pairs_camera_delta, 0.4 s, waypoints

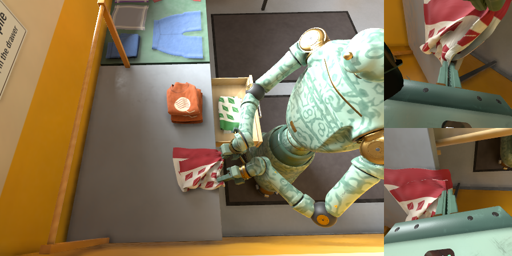R 164 142 1094, -26 44 86, 95 -2 30, 2. L 137 250 1054, -77 41 49, 62 31 72, 4. Base. Camera 1896, -1 -41 -91

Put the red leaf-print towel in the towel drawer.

R: position x=-9 y=+3 z=+10 rotation rx=+0.3 ry=+2.0 rz=-0.9 grip=+1 | L: position x=+0 y=+0 z=+0 grip=-4
